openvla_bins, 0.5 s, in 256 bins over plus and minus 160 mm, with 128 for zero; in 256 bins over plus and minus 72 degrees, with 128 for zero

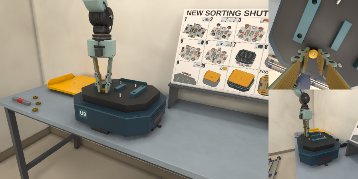R -158 -11 949, -3 94 34, 98 9 -16, 26. Base. Camera 510, 3 -94 -34

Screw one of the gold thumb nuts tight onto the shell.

128 128 128 128 129 128 52 128 128 128
